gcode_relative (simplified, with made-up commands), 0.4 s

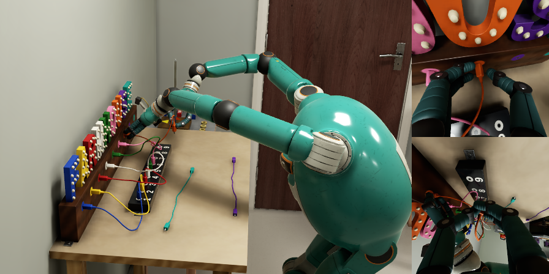R 577 -231 968, 28 66 -69, -96 13 -27, 0, tips 0 -8 145, 12 -4 141, -12 12 146. L 737 -181 947, 70 -19 -69, -23 -97 4, 21, tips 0 20 145, 12 -17 146, -12 -20 147. Base. Camera 307 1719 1744, 7 -92 -39, -100 -9 3

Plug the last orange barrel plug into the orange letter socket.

T1 G91 G1 X-8.9 Y33.7 Z-15.6 A-2.5 B0.1 C-12.6 S0.0
T2 G91 G1 X-7.9 Y3.1 Z33.0 A0.0 B0.0 C0.0 S22.1
T2 M100 (index) 0.0 -1.0 0.3
